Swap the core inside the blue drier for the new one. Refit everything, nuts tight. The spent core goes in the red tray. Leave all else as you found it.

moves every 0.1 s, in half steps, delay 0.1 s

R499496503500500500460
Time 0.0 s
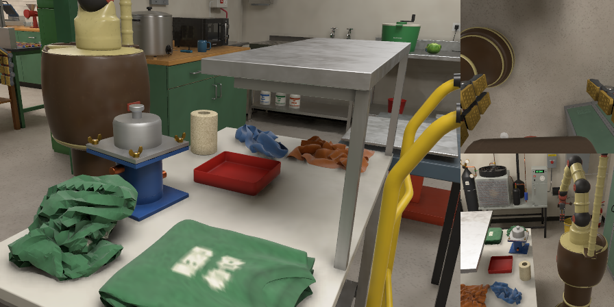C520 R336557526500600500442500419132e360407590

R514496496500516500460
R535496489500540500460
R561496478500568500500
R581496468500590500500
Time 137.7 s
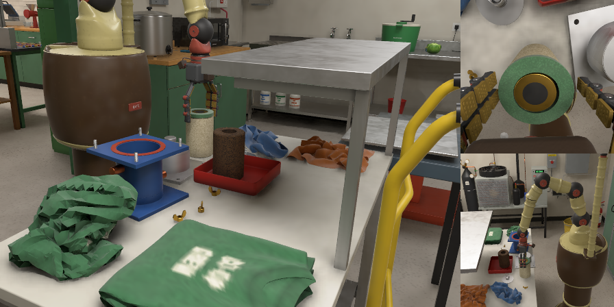C520 R478589594500600500441500419112e443422613

R498496501502500499460
R497496502502500499460
R496496500500500500460
R495498499500500500490
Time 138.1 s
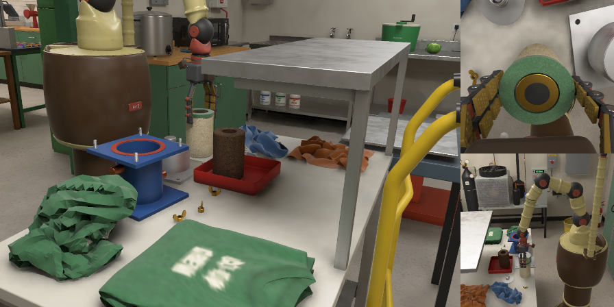C520 R478589594500600500441500419094e443422612

R495498499500500500490
R495498499500500500490
hold
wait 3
R496482500
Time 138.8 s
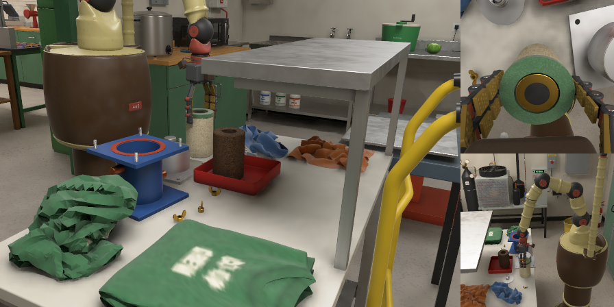C520 R478589594500600500441500419093e443422612

R496468500
R499456498
R499456498
R499462498
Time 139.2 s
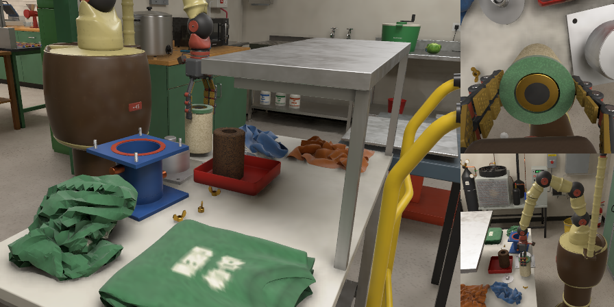C520 R477584594500600500441500419093e440419614

hold
hold
hold
hold
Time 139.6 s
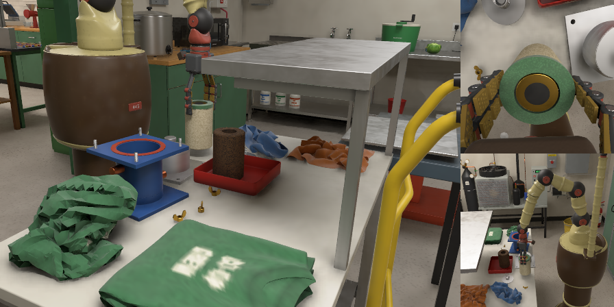C520 R477581594500600500441500419093e438417615

R498460501
R497426499
R497396495
R491390489
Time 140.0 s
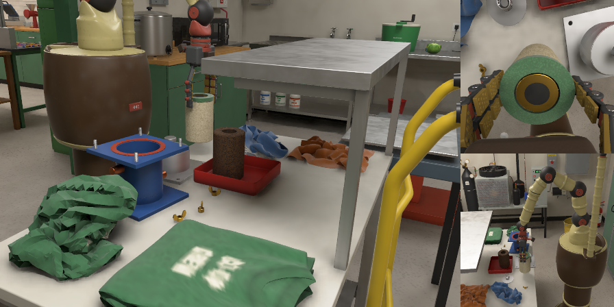C520 R478573594500600500441500419093e434412617

R485392467
R479402440
R471422415
R466442399
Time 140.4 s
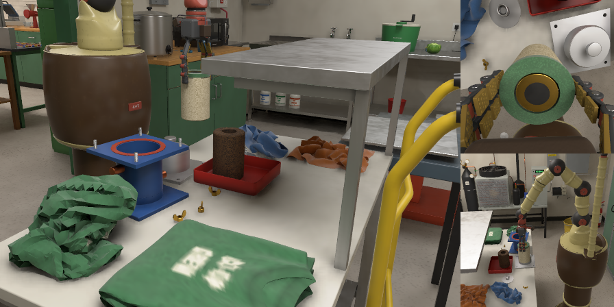C520 R474553586500600501441501419093e421402621

R459462392
R457472388
R456476389
R457476388
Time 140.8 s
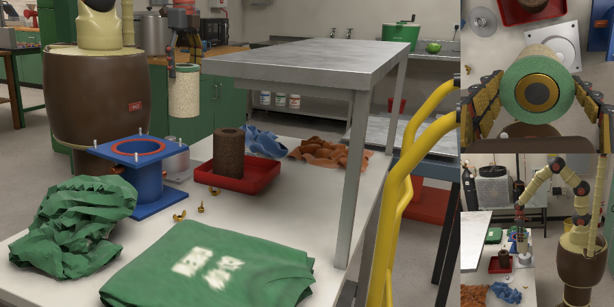C520 R467547563500600501441501419093e416400614

R457478388
R457478388
R457478388
R459478387
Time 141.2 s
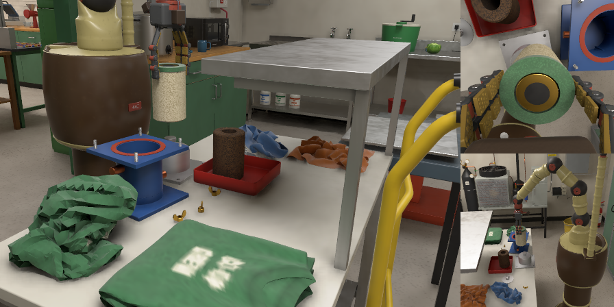C520 R459544540500600501441501419093e413403604

R459478387
R460478389
R459480392
R462486400
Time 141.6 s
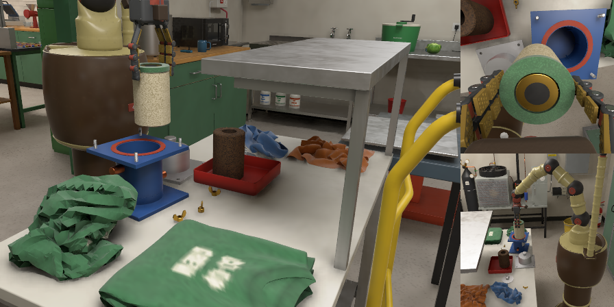C520 R451541517500600501441501419093e411407592

R468494419
R478500443
R489498474
hold
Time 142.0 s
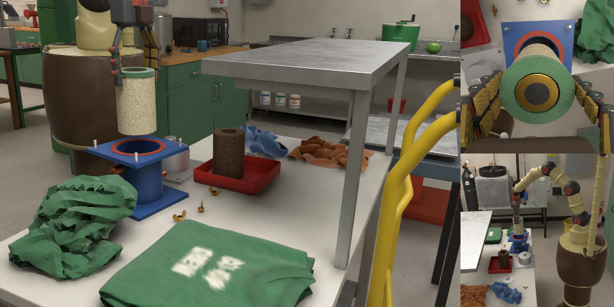C520 R445542501500600501441501419093e410413582

hold
hold
hold
hold
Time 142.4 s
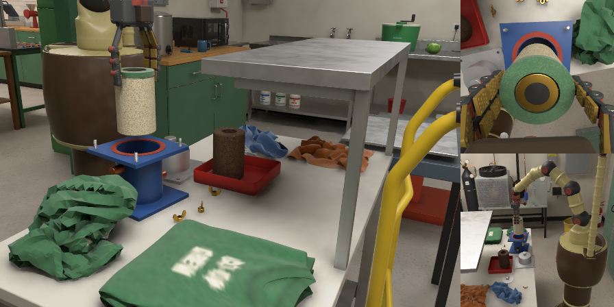C520 R445542501500600500441500419093e410413581

R501492502
hold
R501488506
hold
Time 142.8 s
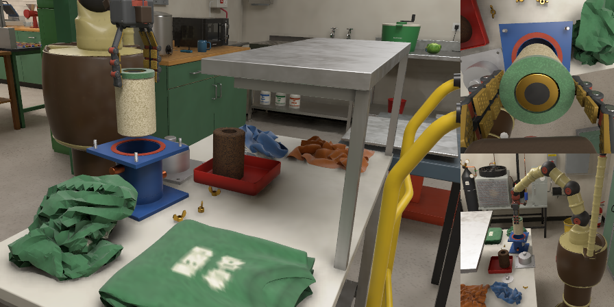C520 R445543500500600500441500419093e410413581

hold
R498514504
R498538501
R498554504
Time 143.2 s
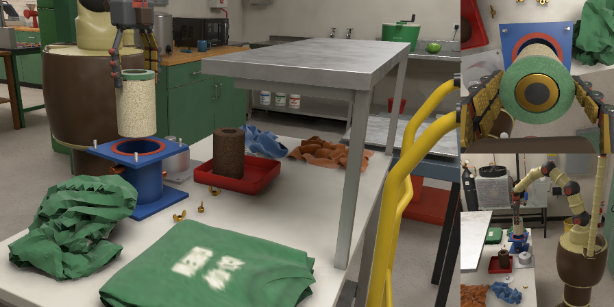C520 R445545501500600500441500419093e410414581

R500552500
R500558504
R499564505
R499570505
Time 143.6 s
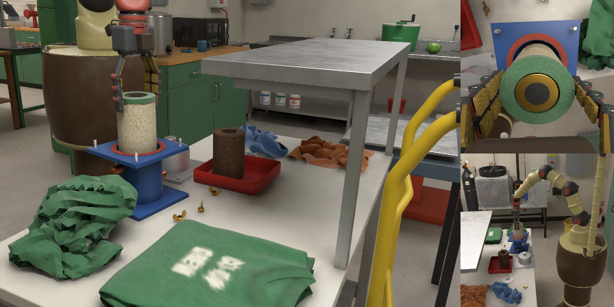C520 R445559501500600500441500419093e412420575

R499568503
R499560503
R499546503
R499532503
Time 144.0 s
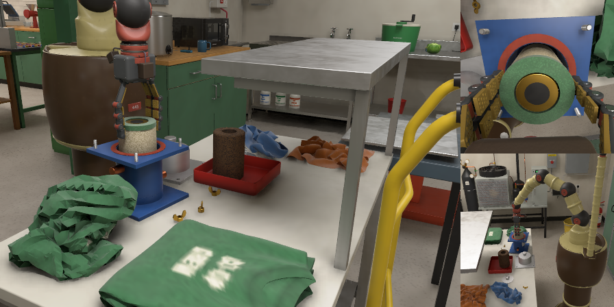C520 R445575500500600500441500419093e415429569

R499530505500500500515
R500516504
R499504505
hold
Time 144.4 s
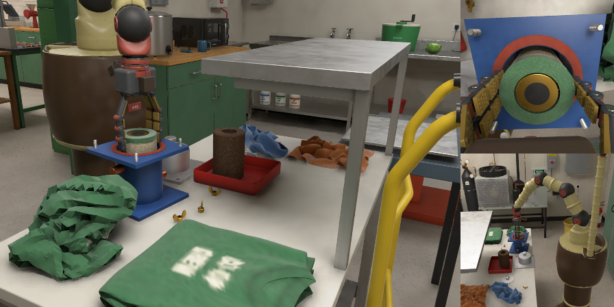C520 R445581501500600500441500419093e416434566

hold
hold
hold
hold
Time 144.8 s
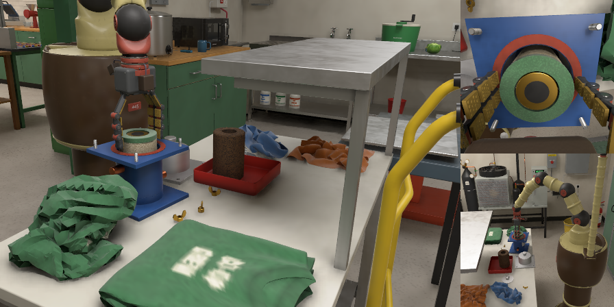C520 R445581501500600500441500419108e416434566

hold
hold
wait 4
R500496504
hold
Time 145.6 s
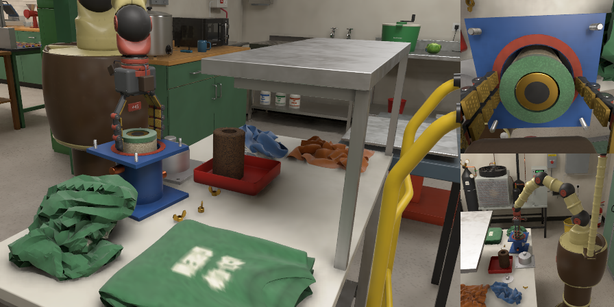C520 R445581501500600500441500419108e416434566

hold
hold
R499466503
R500436504500498500504
R508416514499488498500
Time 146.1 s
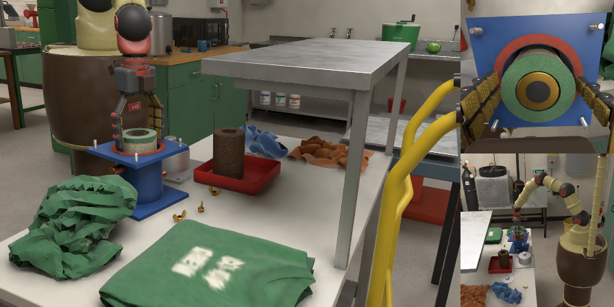C520 R445581501500600500441500419108e416433567

R519422533500476500500
R543436558500462500500
R567456581501452502500
R578478598501446502500
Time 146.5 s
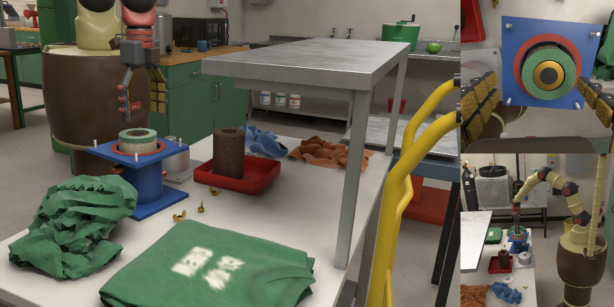C520 R449564507501600500455500411112e416422576

R582494603500446500500
R580508604502446499500
R579514602502446499500
R579520602502446499500
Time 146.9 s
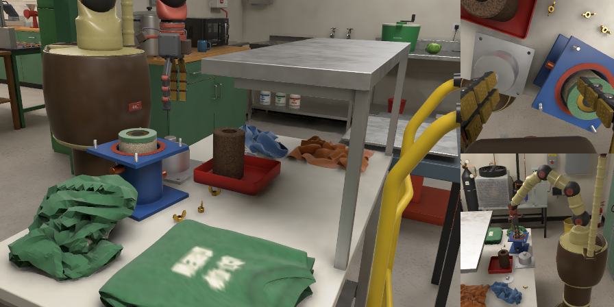C520 R464562525500600499487499401112e423417588

R577526603502446499500
R578532600502446499500
R577536599502446499500
R576544597502450499500
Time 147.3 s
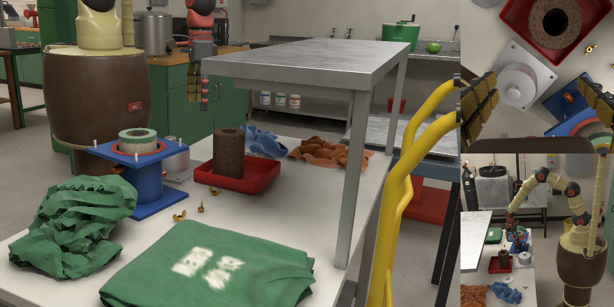C520 R482568549499600499531499405112e433418596

R575548595503458498500
R573554592502474496500
R569560589501490497500
R566570584
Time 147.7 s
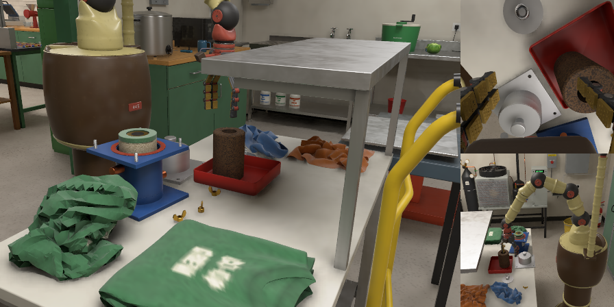C520 R498578569499600500558500418112e446424603

R560578578
R550586566
R538588549
R523576528
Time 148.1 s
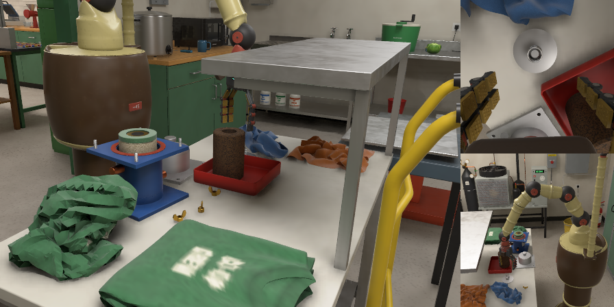C520 R511594585499600499558500419112e460436610

R510556513
R502528503501500497500
hold
R497496499
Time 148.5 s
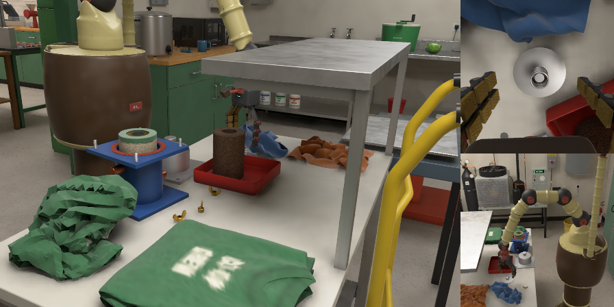C520 R515607590499600500558500419112e466446610

hold
hold
hold
R498498497
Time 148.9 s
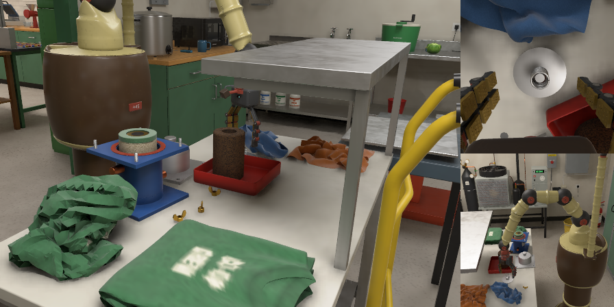C520 R514607590500600500558500419112e466446610

R497498495
hold
hold
hold
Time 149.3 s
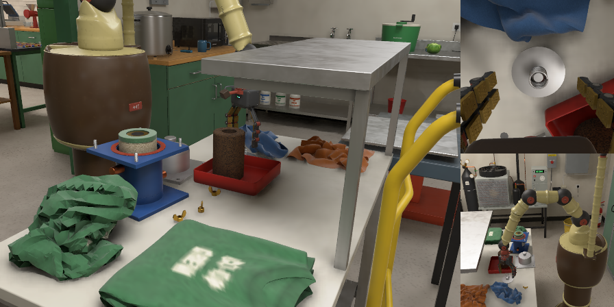C520 R515607589500600500558500419112e466447610

R498524497
R500550496
R498562497
R501546497
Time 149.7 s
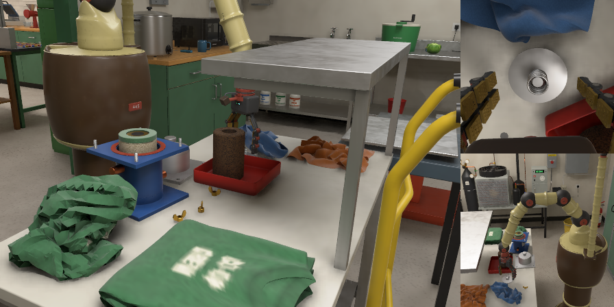C520 R515614588499600500558500419112e468451609

R499524498
R497504499
hold
R496496500500500500460
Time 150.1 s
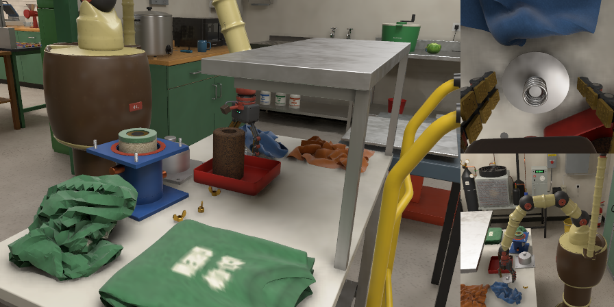C520 R515619588500600500558500419112e470457608

R497498499500500500460
R499500498500500500460
hold
hold
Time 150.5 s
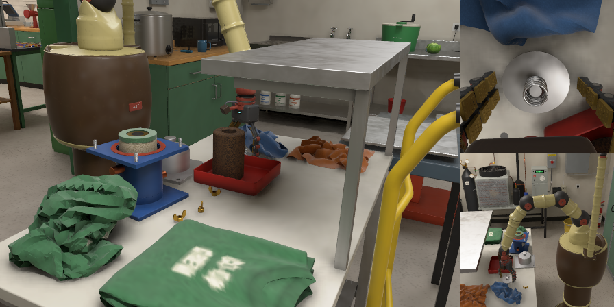C520 R515620588499600500558500419112e470457608

hold
R496496500502500499460
R496500500502500499460
R496502500500500500460
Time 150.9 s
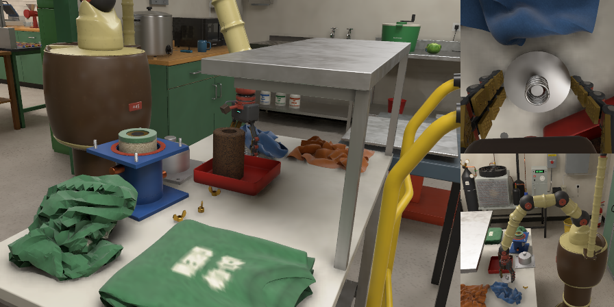C520 R515619588500600500558500419096e469457608

R496502500500500500490
R497502502500500500490
R497502502500500500490
hold
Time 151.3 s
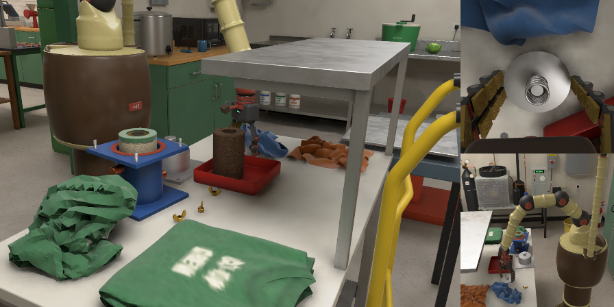C520 R515619588500600500558500419095e469457607

hold
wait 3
R496474500500504500500
R492442498500510500500
R488402488500520500500
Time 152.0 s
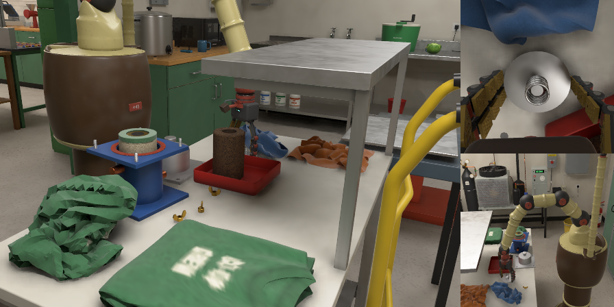C520 R515617588500600500557500418095e469456608

R481380479500528500500
R470376464500532500500
R459386450501534502500
R447400438501534502500
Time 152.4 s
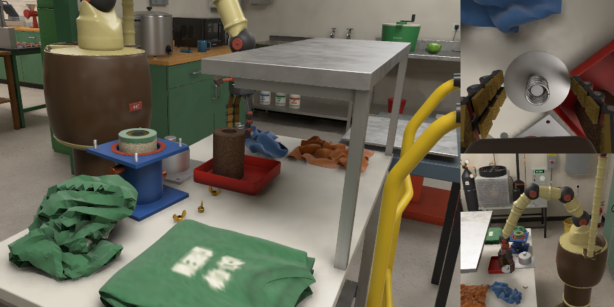C520 R510594583501600500540499408095e460438608

R441412428501534502500
R434424420501532502500
R429434414501532502500
R426444409498534501500
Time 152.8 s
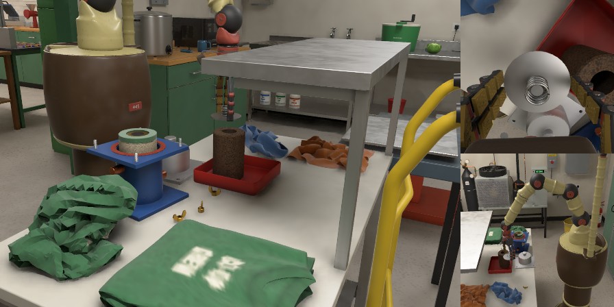C520 R498577567501600501517500401095e446425604

R423452409498534501500
R422460407499534503500
R420466403499532503500
R419474402498532501500
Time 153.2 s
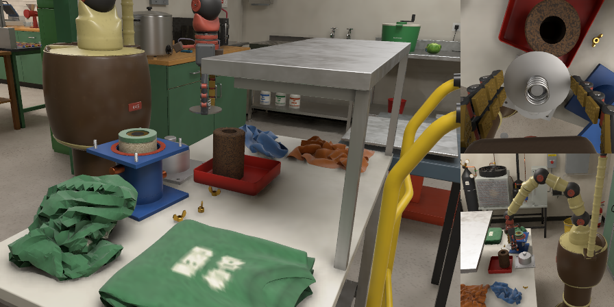C520 R483569548500600501492501400095e435419596

R419478402498534501500
R419482402498534501500
R420486403498534501500
R419490402498534501500
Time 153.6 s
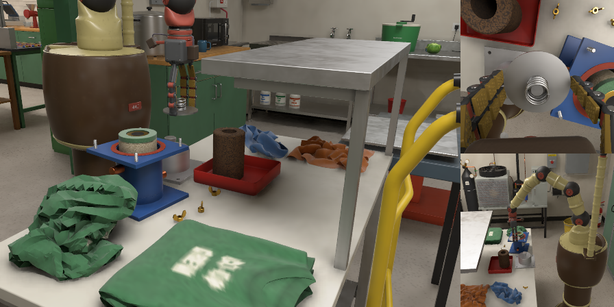C520 R467566528501600501469501405095e425419587

R418492404499532503500
R424496410498530501500
R433498421498528501500
R448498440497522502500
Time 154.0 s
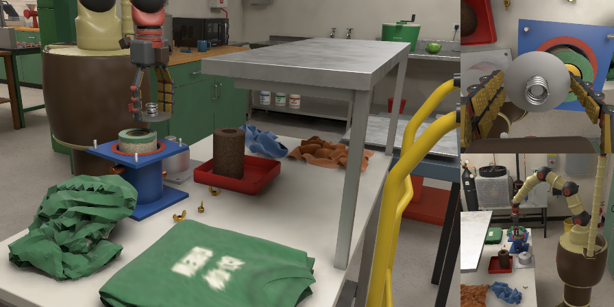C520 R451566508501600501449501414095e417422577

R464496459497514502500
R482496481498506501500
hold
hold
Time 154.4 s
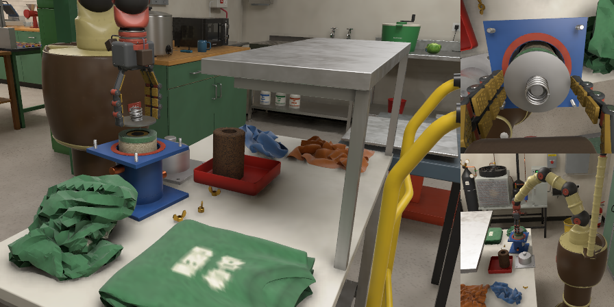C520 R445566501500600501441501419095e413425572

hold
hold
hold
R499494503
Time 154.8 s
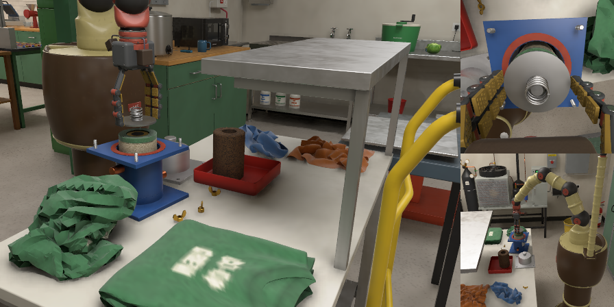C520 R445566501500600500441500419095e413425572

R500494504
hold
hold
hold
R500510504
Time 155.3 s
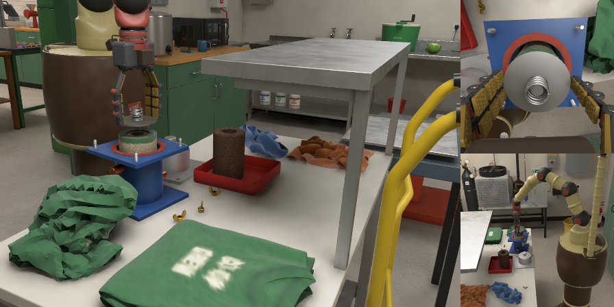C520 R445566501500600500441500419095e414425572

R500526504
R500532504
R499528503500500500515
R499514503
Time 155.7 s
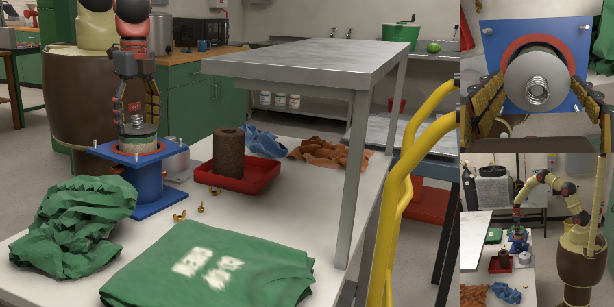C520 R445572501500600501441500419095e415428570

R498504504
hold
hold
R500496504
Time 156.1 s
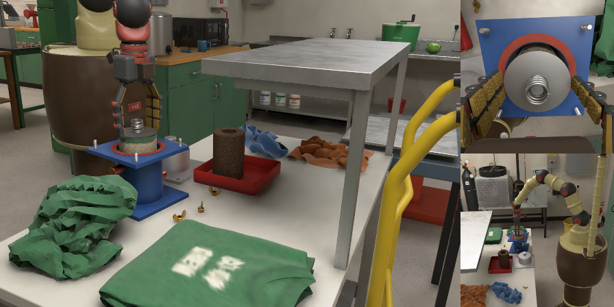C520 R445574501500600500441500419101e415429569

hold
hold
hold
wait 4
R500470504
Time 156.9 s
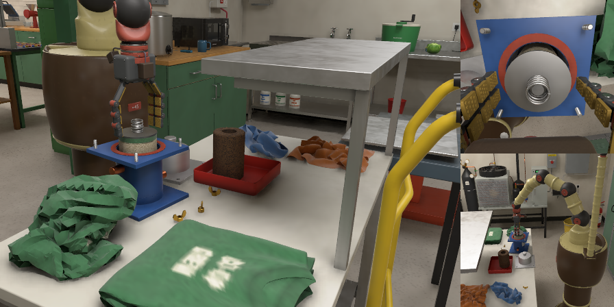C520 R445574501500600501441501419110e415429569

R499440505498500501460
R501418509497500499460
R503422521500498500460
R510444545500494500500
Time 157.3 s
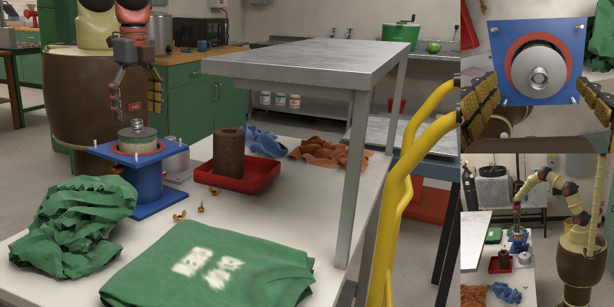C520 R445564502500600500441500419110e413423574

R517472569500494500500
R521508594501492502460
R524532607503492501460
R524550611502492499464
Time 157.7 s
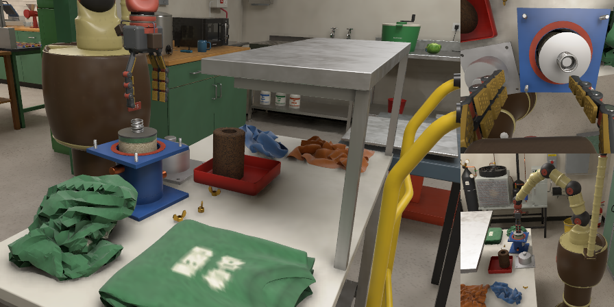C520 R448558514500600499445499417092e413416583

R524556607502492499500
R523562605500490500500
R522564601500490500500
R521562594502492499500
